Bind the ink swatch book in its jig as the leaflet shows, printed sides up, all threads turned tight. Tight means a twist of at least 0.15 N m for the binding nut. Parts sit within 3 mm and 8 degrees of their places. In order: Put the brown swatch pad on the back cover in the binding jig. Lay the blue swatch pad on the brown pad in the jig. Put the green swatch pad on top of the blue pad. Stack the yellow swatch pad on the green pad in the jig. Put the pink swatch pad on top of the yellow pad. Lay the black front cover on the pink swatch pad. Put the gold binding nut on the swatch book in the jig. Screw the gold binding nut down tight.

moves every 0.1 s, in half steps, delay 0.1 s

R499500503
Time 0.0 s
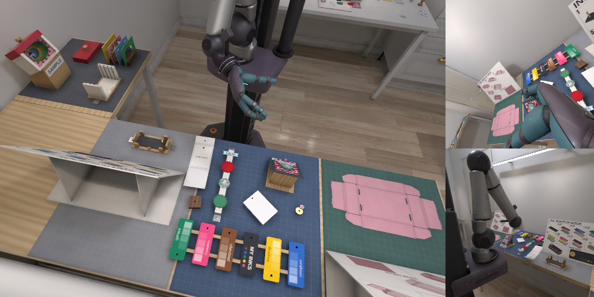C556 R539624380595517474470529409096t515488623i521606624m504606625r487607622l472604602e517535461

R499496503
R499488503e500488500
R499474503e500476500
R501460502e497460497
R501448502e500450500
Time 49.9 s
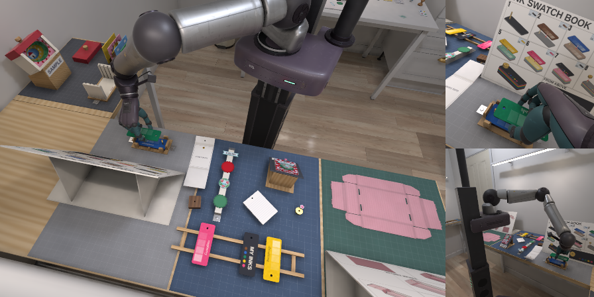C556 R440678384532595492481497402027t516518624i515574626m506545563r489543556l478542551e470573368

R522518497
R512516498
R504512501
R503510501
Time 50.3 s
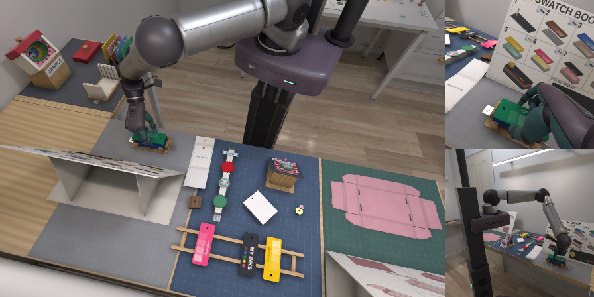C556 R443681383532595492482497402027t514517624i515573625m506545563r489543556l478542551e471575368

R503508501
R503508501
hold
hold
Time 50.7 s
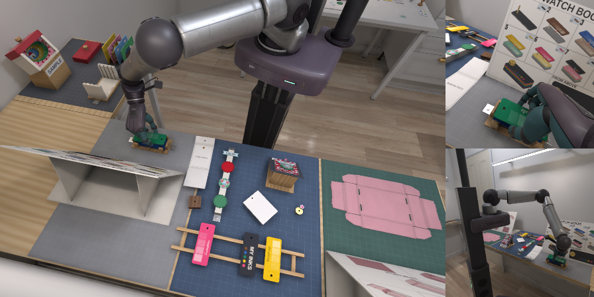C556 R443683383532594492482497402027t514517624i515574625m506545563r489543556l478542551e470576368

hold
Rt502510499
hold
hold
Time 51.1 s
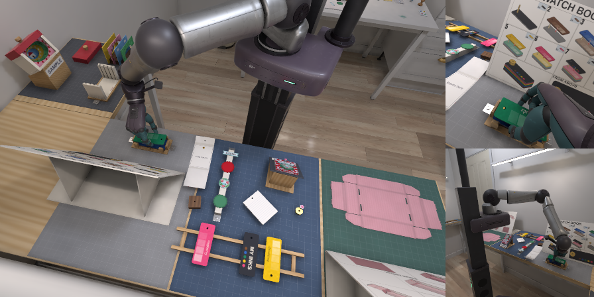C556 R443683383532595492482497402027t515517625i515573625m506545563r489543556l478542551e470576368

R504500499
R503500497
R504500499
R504500501
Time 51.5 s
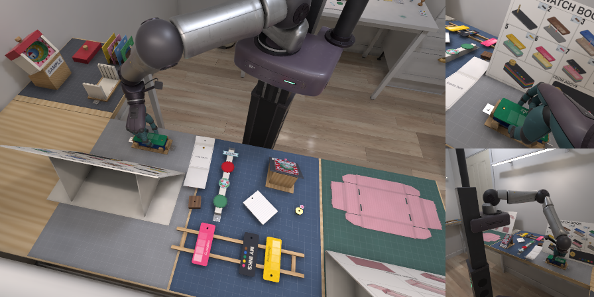C556 R443683383532595492482497402027t515517625i515573625m506545563r489543556l478542551e470576368

R503500503
R502500506
R499500504
R499498503
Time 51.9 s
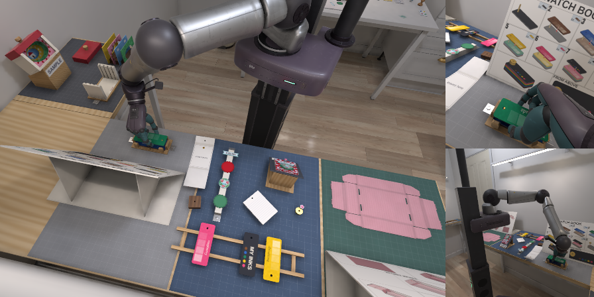C556 R443683383532595492482497402027t516517625i515573625m506545563r489543556l478542551e470576368

R497498499
R499498498
R503498497
hold
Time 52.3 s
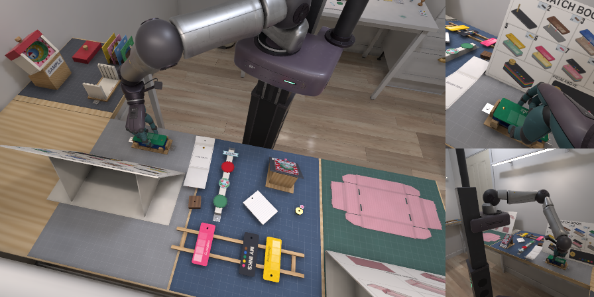C556 R442683383532595492482497402027t516517625i515573625m506545563r489543556l478542551e470576368

hold
R503498503
hold
hold
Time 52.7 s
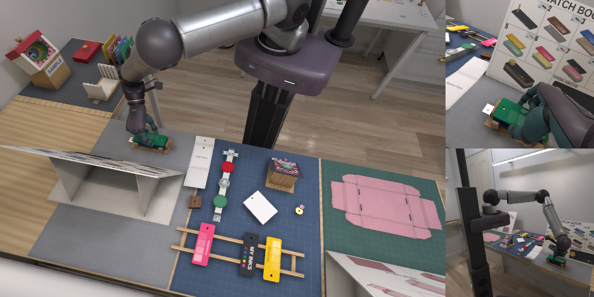C556 R443683383532595492482497402027t516517625i515573625m506545563r489543556l478542551e470576368

hold
R503504501
R502508499
R502514499
R503518501
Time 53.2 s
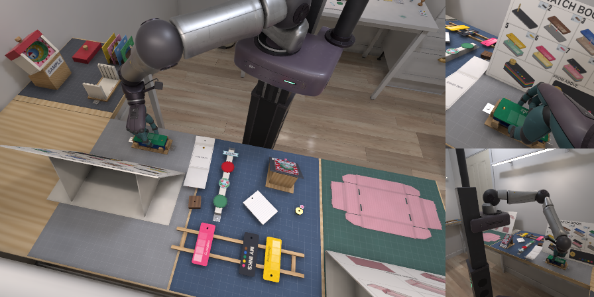C556 R443684383532594492482497402027t516517625i515573625m506545563r489543556l478542551e470577368

R503518501
R503518501t500508499i500493499
Rt500503500i500498500
R501506502t500499500i500501500
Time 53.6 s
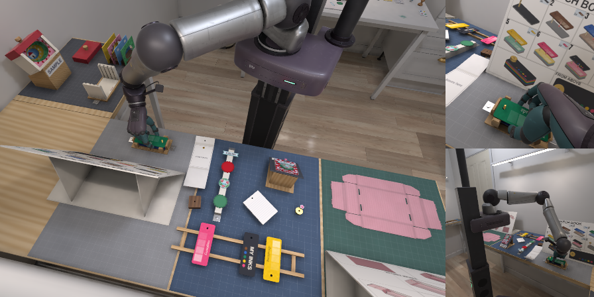C556 R443687383532594492482497402027t515517625i515574625m506545563r489543556l478542551e470579369

Rt500497500i500503500
Rt500495500i500505500
Rt500495500i500506500m500499505r500498504l500498504
Rt500498500i500504500m500498507r500499503l500499503
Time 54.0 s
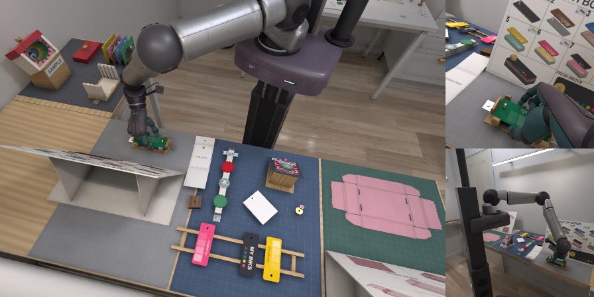C556 R443688383532594492482497402033t515513625i515578625m506545563r489543556l478542551e470579369

Rm500499509r500498507l501498506
Rm500500506r500499504l501500503
Rm500501504l500500503
Rr500500502l500500502
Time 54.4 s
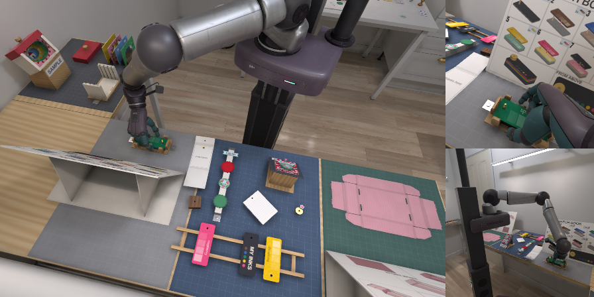C556 R443688383532595492482497402035t515512625i515581625m506543572r490540562l478540556e470579369

Rr500500502
Rm500500501
Rr500500502l501500501
Rr500500502
R503490501
R503478501l500499501
R506462498499500503500
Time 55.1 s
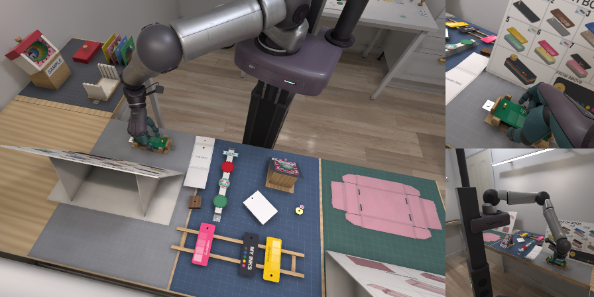C556 R443687383532594492482497402035t515512625i515581625m506544574r490540566l479540559e470578369

R513448494498500507500
R531444484496500514500e524450463
R555448468495502525500
R578456454491502532500
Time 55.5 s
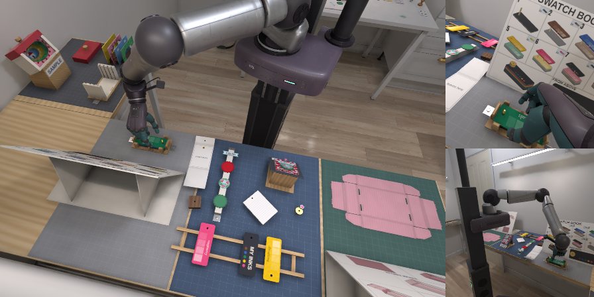C556 R445679381527596490481495402035t515512625i515581625m506544574r490540566l478539560e473570364

R595464444489504537500
R606470437486504540500
R612474430483504539500e556458446
R615478425482504535500e557474448
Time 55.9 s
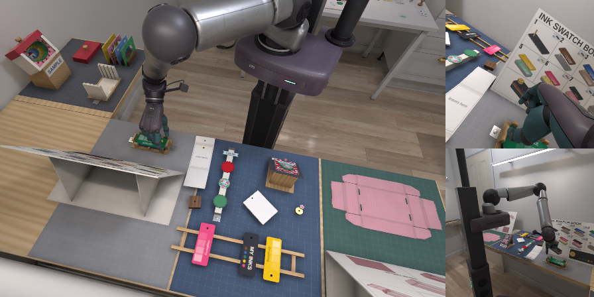C556 R457674373509598485481486403035t515512625i515581625m506544574r490540566l478539560e480563356

R613482422481504531500e552486454
R610486416478508524500e546494460
R607490413476516516500
R602494413475524506500
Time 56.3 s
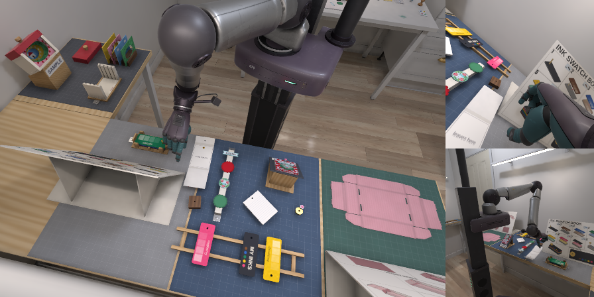C556 R477671357488595472482471406035t515512625i515581625m506544574r490540566l478539560e490559347

R597498410474530498500
R592502407475534489500
R589504404477538480500
R585506404477542476500
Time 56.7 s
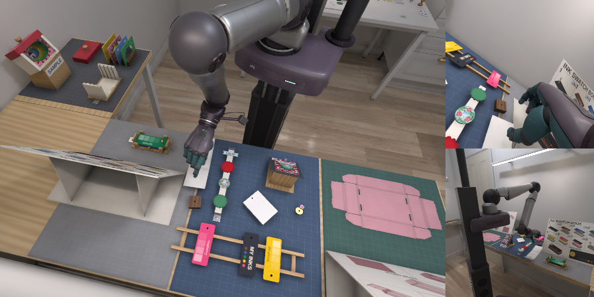C556 R492670342484591462466458416035t515512625i515581625m506544574r490540566l478539560e493560345

R582508402479544473500
R580510403480544471500
R578510402481544468500
R578510402483546468500
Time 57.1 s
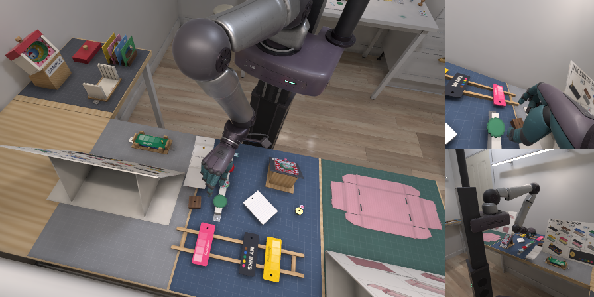C556 R506672325487588455440457432035t515512625i515581625m506544574r490540566l478539560e494563343

R578510403485548467500
R581510405486548464500
R583508404488548464500
R583506404493548465500
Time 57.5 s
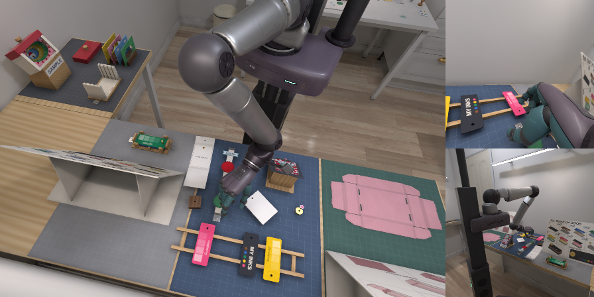C556 R519674308491586450417465455035t515512625i515581625m506544574r490540566l478539560e497569341

R583504404497550465500
R583504406502552468500
R583506410505552469500
R578508416506552473500
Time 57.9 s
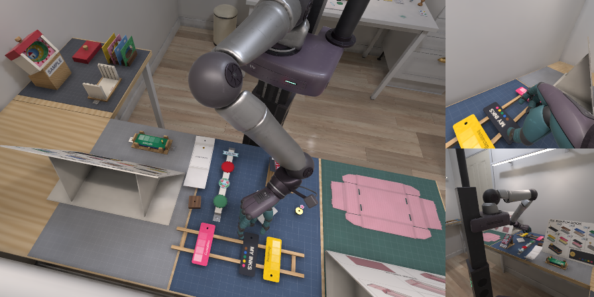C556 R532675292493587451403482482035t515512625i515581625m506544574r490540566l478539560e503576337

R571512427508552479500e565554473
R558512444507548483500e558554479
R539514464506538486500
R520512483503526491500
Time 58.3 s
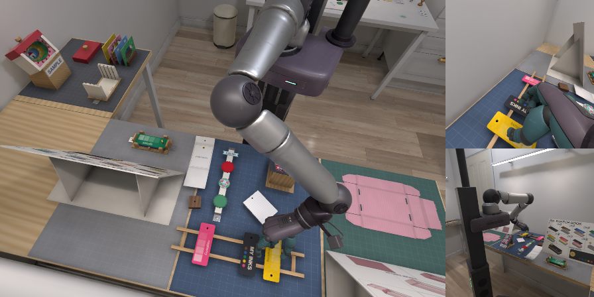C556 R544677280490590457401494510035t515512625i515581625m506544574r490540566l478539560e513584333

hold
R502502499
hold
hold
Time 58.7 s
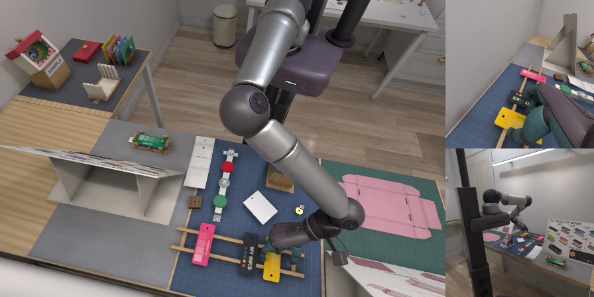C556 R545679278490591459402497519035t515512625i515581625m506544574r490540566l478539560e515586333

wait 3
R497498505
R496498506
hold
hold
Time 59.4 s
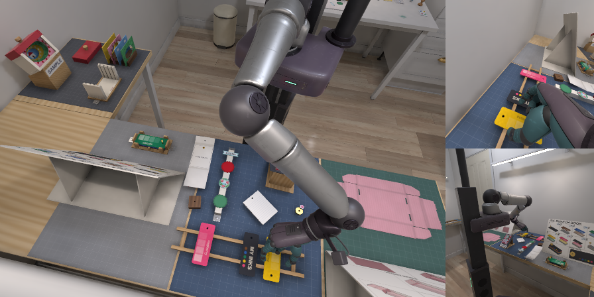C556 R545679279490591459402497518035t515512625i515581625m506544574r490540566l478539560e514586333

hold
hold
R499510503
R499522504
R499534504
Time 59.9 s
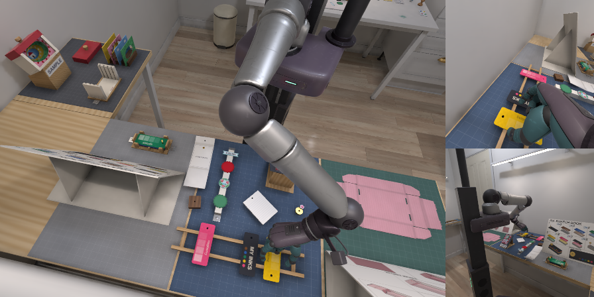C556 R545680279490591459402497518035t515512625i515581625m506544574r490540566l478539560e515587333

R499540504
R499538503
R499536504
R499526503
